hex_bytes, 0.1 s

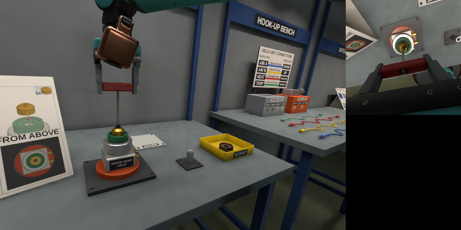R -145 56 463, 0 100 0, 88 0 48, 79. Camera 306, 2 24 97, 100 -7 0

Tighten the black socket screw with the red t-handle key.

807801816800800800611
